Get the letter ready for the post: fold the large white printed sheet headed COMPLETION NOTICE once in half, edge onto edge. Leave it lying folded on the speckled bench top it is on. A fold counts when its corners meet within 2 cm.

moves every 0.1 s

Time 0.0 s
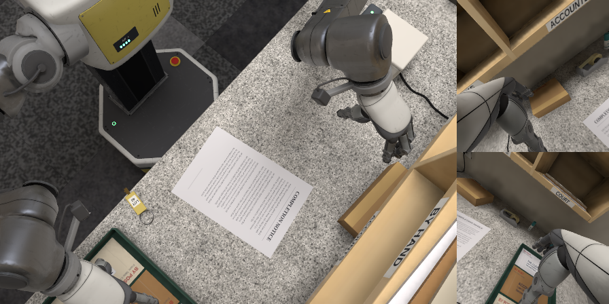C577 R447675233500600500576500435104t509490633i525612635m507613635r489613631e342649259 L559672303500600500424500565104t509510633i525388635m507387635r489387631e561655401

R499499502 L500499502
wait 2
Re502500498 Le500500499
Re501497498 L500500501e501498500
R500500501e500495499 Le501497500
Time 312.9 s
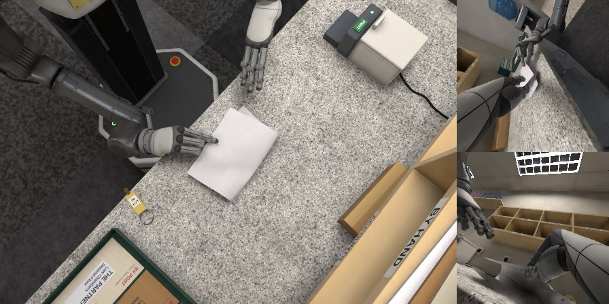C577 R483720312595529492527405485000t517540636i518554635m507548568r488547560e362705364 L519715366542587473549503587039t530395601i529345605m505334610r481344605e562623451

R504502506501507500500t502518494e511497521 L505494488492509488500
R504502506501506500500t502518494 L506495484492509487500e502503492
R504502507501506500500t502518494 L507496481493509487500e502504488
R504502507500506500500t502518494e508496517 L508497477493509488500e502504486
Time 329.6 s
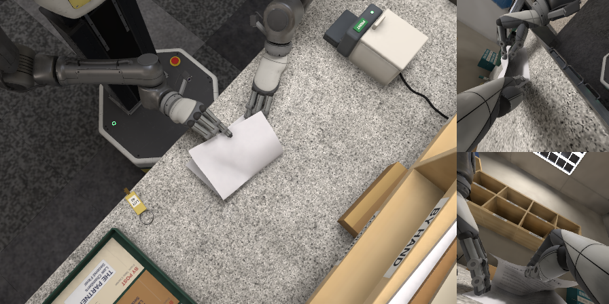C577 R491717315581530450517406472000t517540636i518554635m507548568r488547560e360706352 L521736349529595489549495587040t530396601i529345605m505334610r481344605e564625418

R491504495500492500500t502518494 Li502504504
R491504495500492500500t502518494 Li502504504
R491504495500492500500t502518494
R493504496500493500500t502518494
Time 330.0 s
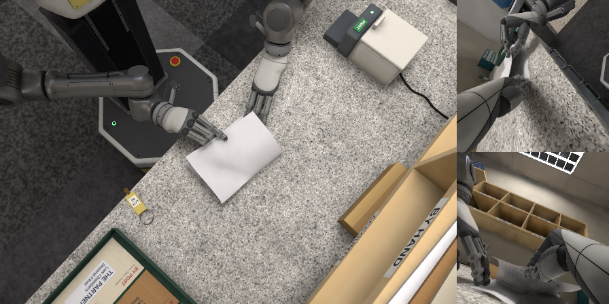C577 R488718314586530459520405474000t517540636i518554635m507548568r488547560e354704342 L521736349529595490548495587040t530396601i529345605m505334610r481344605e564625418

Rt502518494
Rt502518494
Rt502518494
Rt502518494
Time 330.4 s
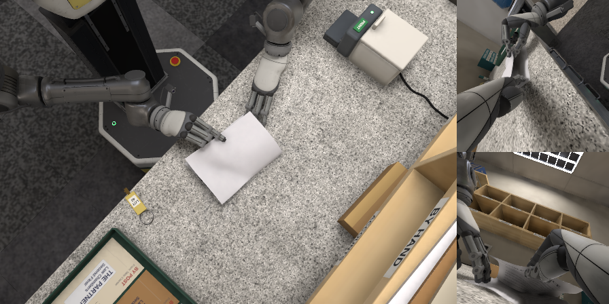C577 R487719313588530463521406475000t517540636i518554635m507548568r488547560e353704339 L521736349529595490548495587040t530396601i529345605m505334610r481344605e564625418

Rt502518494
Rt502518494
Rt502518494
Rt502518494 L500499501i502504504
Rt502518494 L500498501e500500501
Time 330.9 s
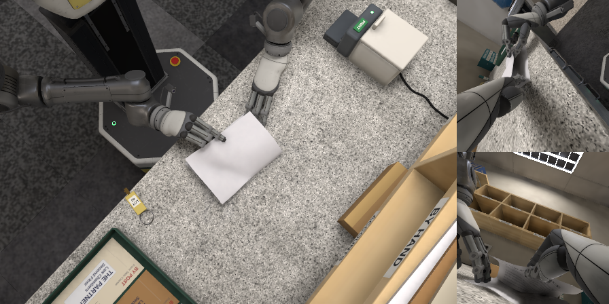C577 R487719313588530463521406475000t517540636i518554635m507548568r488547560e353704339 L521735349529595490548495587039t530396601i530346605m505334610r481344605e564625418

Rt502518494 L500497501i502503504e501499504
R499499500t502518494 L500495502e501497503
Rt502518494 L501493503e501494502
Rt502518494 L503492505i499500500e501492503
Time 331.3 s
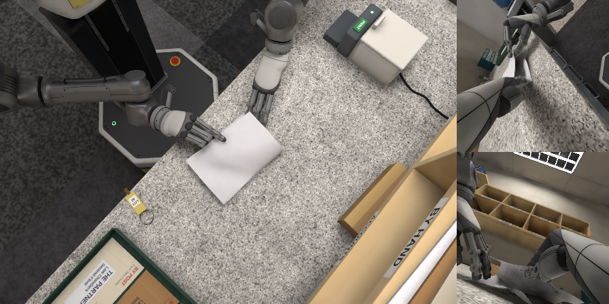C577 R487719313588530463521406475000t517540636i518554635m507548568r488547560e353704339 L522733350529595491548494587038t530396601i531348609m505334610r481344605e564624420

Rt502518494 L505492507i498497497
Rt502518494 L506492510i498497496
Rt502518494 L510491514
Rt502518494 L510492514
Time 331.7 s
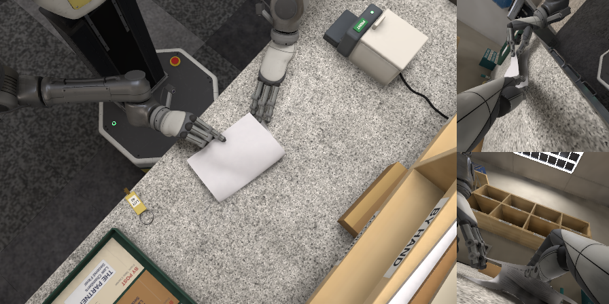C577 R487719313588530463521406475000t517540636i518554635m507548568r488547560e353704339 L525730354530595491548493587039t530396601i529346605m505334610r481344605e565620425

Rt502518494 L506495509
Rt502518494
Rt502518494
Rt502518494
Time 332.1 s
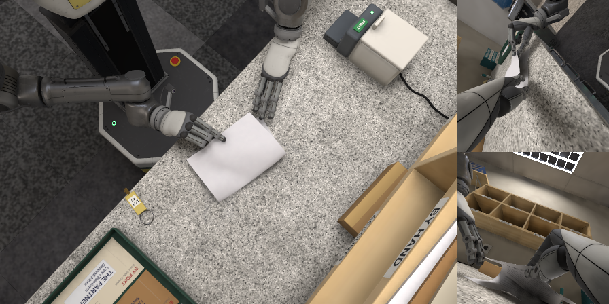C577 R487719313588530463521406475000t517540636i518554635m507548568r488547560e353704339 L526729356530595491548493587040t530396601i529345605m505334610r481344605e565619429

Rt502518494
Rt502518494
Rt502518494 L504499495500502500500
Rt502518494 L513500488500505500500
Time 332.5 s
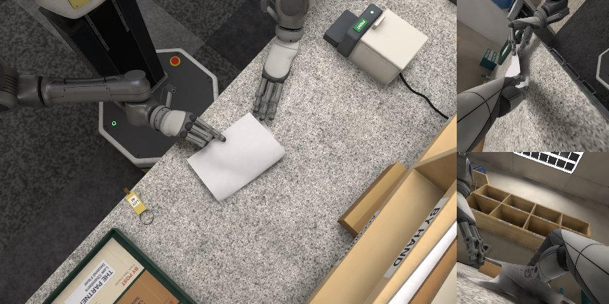C577 R487719313588530463521406475000t517540636i518554635m507548568r488547560e353704339 L528729354529595490550493586040t530396601i529345604m505334610r481344605e565619428

Rt502518494 L518501483500507500500
Rt502518494 L517501483500508500500
Rt502518494 L513502486500508500500
Rt502518494 L509502489500508500500
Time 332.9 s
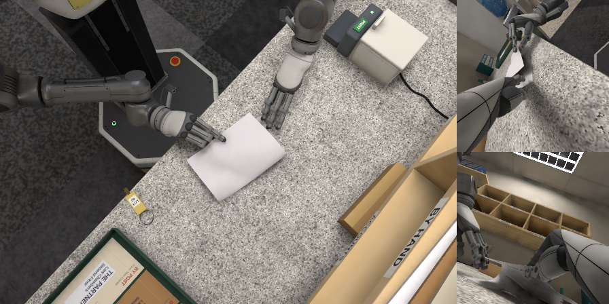C577 R487719313588530463521406475000t517540636i518554635m507548568r488547560e353704339 L535731348528595487560493580040t530396601i529345604m505334610r481344605e565619427

Rt502518494 L504503492500507500500
Rt502518494 L500504495500505499500
Rt502518494 L497506495499503499500
Rt502518494 L494508495
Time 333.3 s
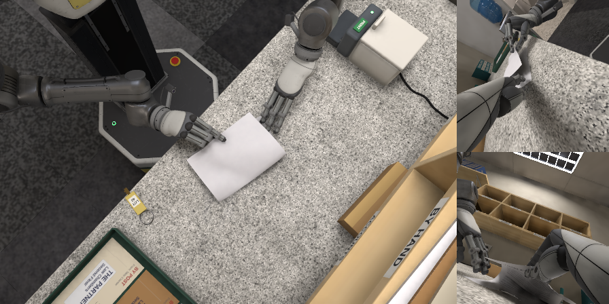C577 R487719313588530463521406475000t517540636i518554635m507548568r488547560e353704339 L535733345527595485565493575040t530396601i529345604m505334610r481344605e565621425

Rt502518494 L495509496500500500500
Rt502518494 L497508498
Rt502518494 L498505500
Rt502518494 L498502501
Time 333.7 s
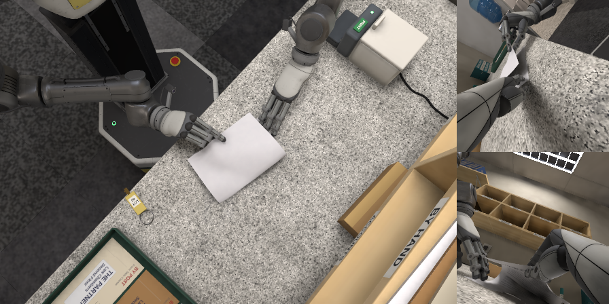C577 R487719313588530463521406475000t517540636i518554635m507548568r488547560e353704339 L534736344527595485565494576040t530396601i528344603m504334610r481344605e564625424

Rt502518494 L496501502500499500500
R500498500t502518494 L493501503501497499500i502501502
R501497499500501500500t502518494 L488501505501494499500
R501497499t502518494 L483501506501492499500i502502503e500496488
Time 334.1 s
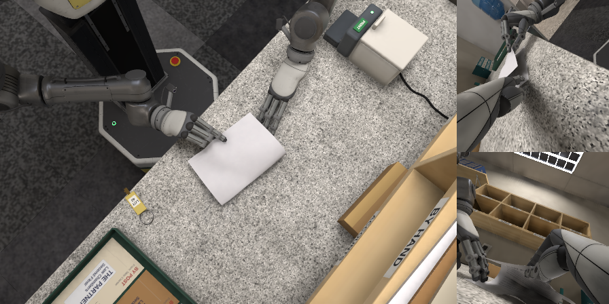C577 R488718313587530462521406475000t517540636i518554635m507548568r488547560e353704339 L531736345527595486560494580040t530395601i528344603m505334609r481344605e564625424

R501498500500501499500t502518494 L479501507501491499500m500501501e499499485
R501498500500501499500t502518494 L476500507501489499500e499499483
R501497500500501500500t502518494 L475500507501488499500i503501501e498503483
R501497500500501500500t502518494 L474501506501488499500i503503503e497509485
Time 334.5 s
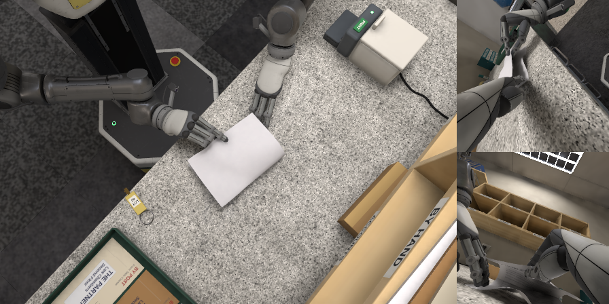C577 R489718313587529461521405475000t517540636i518554635m507548568r488547560e354704341 L522736348529595491547495588040t530395601i528344604m505334610r481344605e564626420

R501497499500501500500t502518494 L475501506501489499500e496515490
R501497499500501500500t502518494 L476500505501490499500i503503502e496517493
R501497500500501500500t502518494 L480500504501492499500i503503503e496515493
R501498500500501500500t502518494 L485501502501494499500i503503503
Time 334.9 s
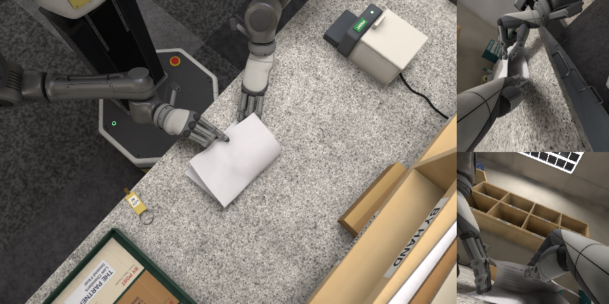C577 R490717312587530459520405474000t517540636i518554635m507548568r488547560e355705342 L513736349530595494534495594039t530395601i529345604m505335610r481344605e563633418

R501498500500501500500t502518494e503501499 L490501501
Rt502518494 L496501501502499499500
Rt502518494
Rt502518494 Li503503504
Rt502518494 L499501501
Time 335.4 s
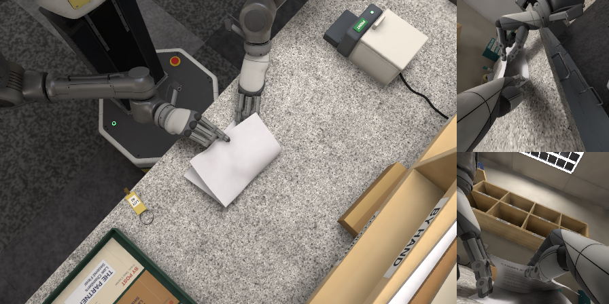C577 R490716312586530459520406474000t517540636i518554635m507548568r488547560e356705342 L512736349530595495532495595040t530395601i529345604m505335610r481344605e562634417

Rt502518494
Rt502518494
R501499501500503500500t502518494
R504499504500506500500t502518494
R507499506500508500500t502518494
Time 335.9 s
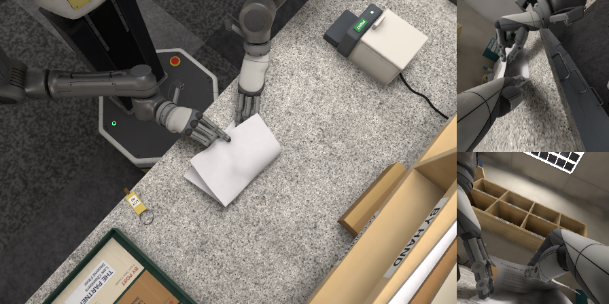C577 R491716313584530455519406473000t517540636i518554635m507548568r488547560e357706345 L511736349530595495532495595039t530395601i529345605m505335610r481344605e562634417

R507499506500508500500t502518494
R507499505500508500500t502518494
R507499505500509500500t502518494
R508499505500509500500t502518494
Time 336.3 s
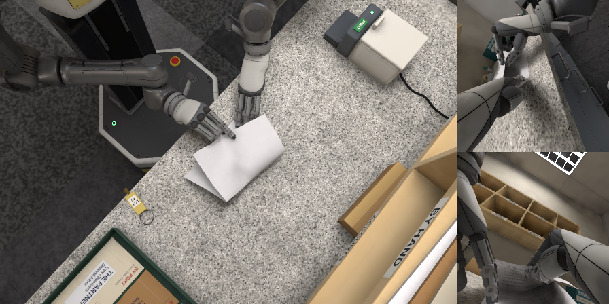C577 R494716315578530445516406471000t517540636i518554635m507548568r488547560e364707355 L512736349530595495532495595040t530395601i529345604m505335610r481344605e562634417

R507499504500508500500t502518494
R505500503500505500500t502518494
Rt502518494
R499499500t502518494
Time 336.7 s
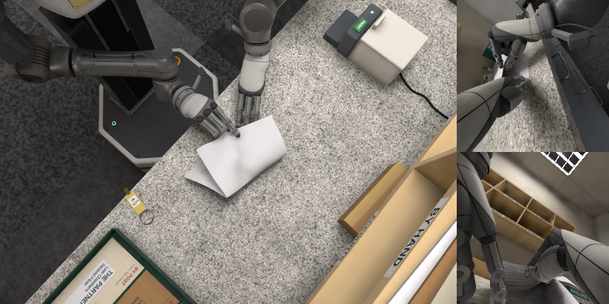C577 R496716316574530439514405470000t517540636i518554635m507548568r488547560e369707360 L512736349530595495532495595040t530395601i529345604m505335610r481344605e562634417

Rt502518494 Li502504504
Rt502518494
Rt502518494 Li502504504
R497500499500499500500t502518494
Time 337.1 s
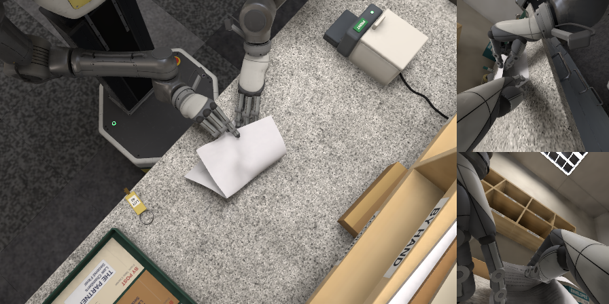C577 R496716316574530440514406470000t517540636i518554635m507548568r488547560e369707360 L512736349530595495532495595040t530395601i529345604m505335610r481344605e562634417

R492500496500494500500t502518494
R488500494500490499500t502518494
R486500492500488499500t502518494
R487501492500488500500t502518494 Li502505505
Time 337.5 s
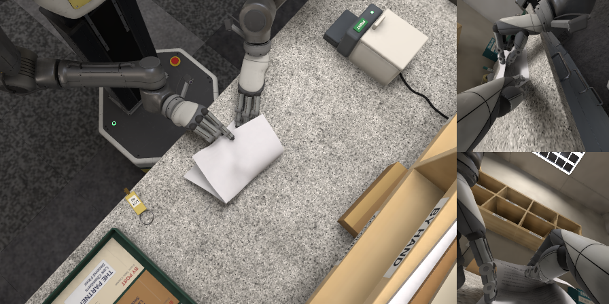C577 R492717314582529451517405472000t517540636i518554635m507548568r488547560e362706352 L511736349530595495532495595039t530395601i529345604m505335610r481344605e562634417

R488501493500488500500t502518494
R489501493500488500500t502518494
R490502493500489500500t502518494
R490502493500490499500t502518494
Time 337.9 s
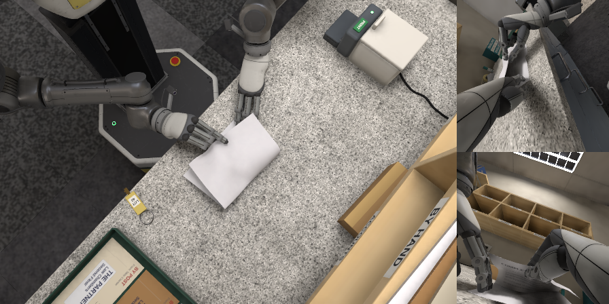C577 R488718311589530465522406475000t517540636i518554635m507548568r488547560e354704338 L511736349530595495532495595039t530395601i529345604m505335610r481344605e562634417

R491502494499491499500t502518494 Li502505506
R491502494499491500500t502518494 Li502504505
R492503494500491500500t502518494
R493502494500492500500t502518494 L500501501
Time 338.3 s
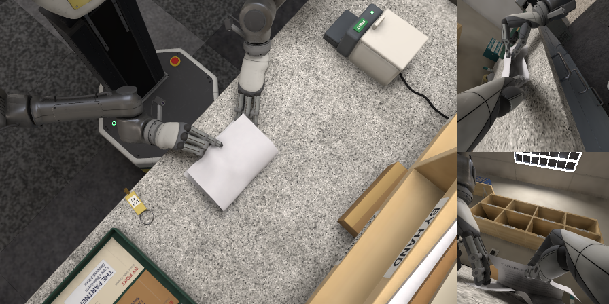C577 R485719309593529477524405479000t517540636i518554635m507548568r488547560e349701325 L511736349530595495532495595039t530395601i529345605m505335610r481344605e562634417

R496502497500495500500t502518494 L500499501
R499500499t502518494e500498490 L500498501
Rt502518494 L500497502
Rt502518494 L500496503i501503503
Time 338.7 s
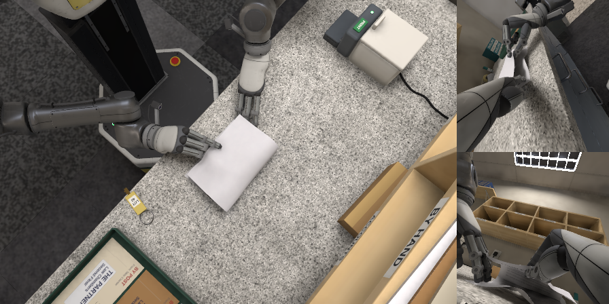C577 R485719308593529479525405480000t517540636i518554635m507548568r488547560e349699319 L512735349530595496532494594038t530395601i530347607m505335610r481344605e562633417

Rt502518494 L501494505i501502502
Rt502518494 L502493508i500501500e502498513
Rt502518494 L505492512500500499500i499497497e502500522
Rt502518494 L507492517i498496496
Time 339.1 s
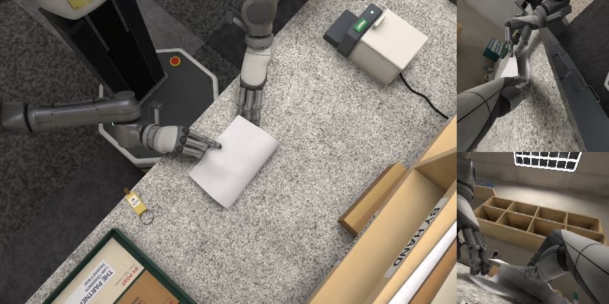C577 R485719308593529479525405480000t517540636i518554635m507548568r488547560e349699320 L513732353531595496532493594039t530395601i530347606m505335610r481344605e563632422

Rt502518494 L510491522
Rt502518494 L510492522
Rt502518494 L506495513
Rt502518494
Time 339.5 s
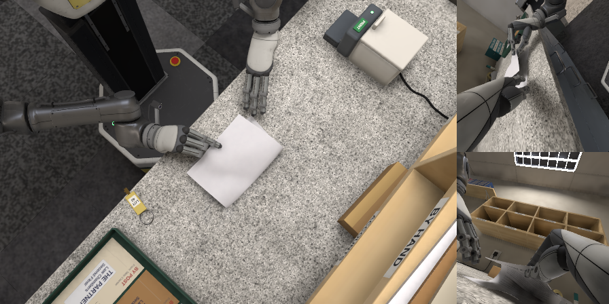C577 R485719308593529479525405480000t517540636i518554635m507548568r488547560e349699320 L517729360531595496532494594039t530395601i529345605m505335610r481344605e564629432

Rt502518494
Rt502518494
Rt502518494
Rt502518494
Rt502518494
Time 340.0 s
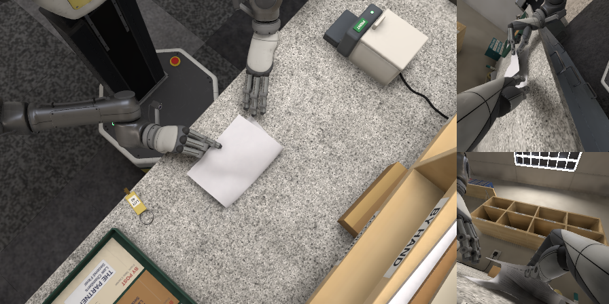C577 R485719308593529479525405480000t517540636i518554635m507548568r488547560e349699320 L517729360531595496532493594039t530395601i529345605m505335610r481344605e564629432

R499500501498500501500t502518494
R499500501495500503500t502518494
R499500501492500505500t502518494
R499500501492500505500t502518494
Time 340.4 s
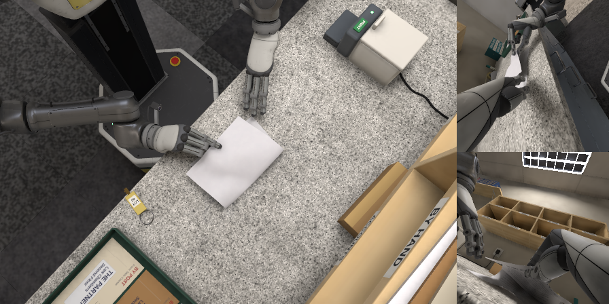C577 R485719308592532477530405487000t517540636i518554635m507548568r488547560e348699320 L517729360531595496532493594039t530395601i529345605m505335610r481344605e564629432

R499500501492500505500t502518494
R500500501492500504500t502518494
R500500501493500504500t502518494
R500500501493499505500t502518494
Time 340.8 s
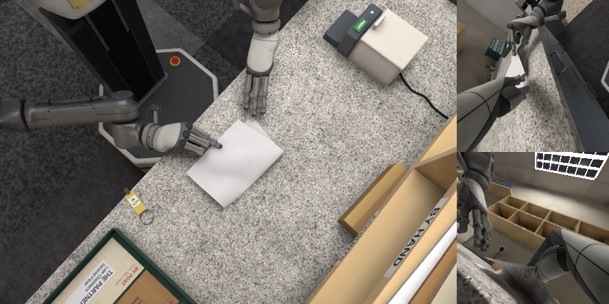C577 R485720308590535473536407498000t517540636i518554635m507548568r488547560e347699322 L517729360531595496532493594039t530395601i529345605m505335610r481344605e564629432

R499499501495499503500t502518494
R498499500498500501500t502518494
Rt502518494
Rt502518494
Rt502518494
Rt502518494
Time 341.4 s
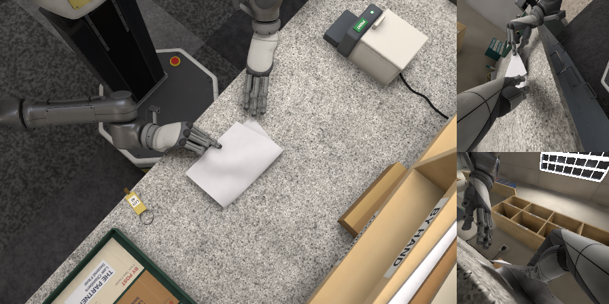C577 R485720308589536472538408501000t517540636i518554635m507548568r488547560e346699323 L517729360531595496532493594039t530395601i529345605m505335610r481344605e564629432

R500499501502500499500t502518494
R499499500506500496500t502518494
R499500500509500494500t502518494
R498500500510500494500t502518494
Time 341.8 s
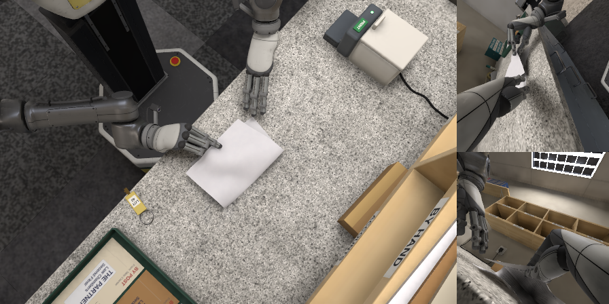C577 R485720308591534475534406494000t517540636i518554635m507548568r488547560e347699321 L517729360531595496532493594039t530395601i529345605m505335610r481344605e564629432

R499499500510500494500t502518494e505500493 L504499496500501500500
R499499499510501493500t502518494 L512499489500504500500
R499499499508501495500t502518494 L518500484500506500500
R499500500504500498500t502518494 L518501484500507500500
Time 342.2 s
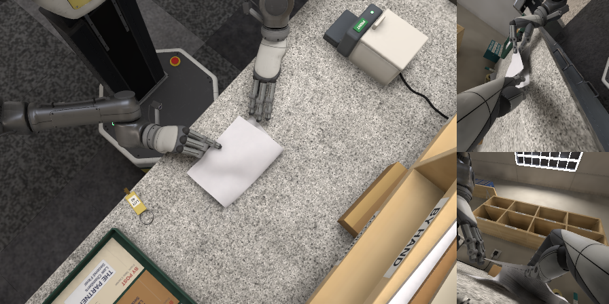C577 R485720308593530479526405480000t517540636i518554635m507548568r488547560e349699320 L521730356531595495537493593039t530395601i529345605m505335610r481344605e564626430

Rt502518494 L516500486500507500500
Rt502518494 L513501488500507500500e501492492
Rt502518494 L511501490500507500500
Rt502518494 L508502492500507500500
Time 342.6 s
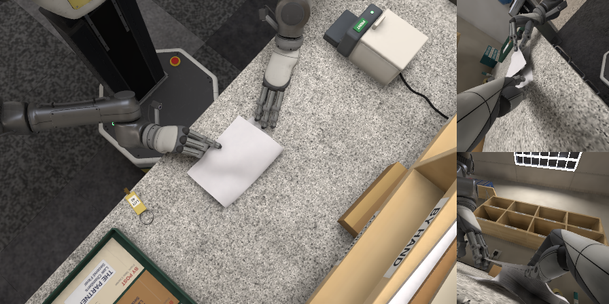C577 R485720308593530479526406480000t517540636i518554635m507548568r488547560e349699319 L528731350530595491548493588039t530395601i529345605m505335610r481344605e565623427

Rt502518494 L504502494500507500500
Rt502518494 L500503496500505500500
Rt502518494 L497505496499503500500
Rt502518494 L494508494
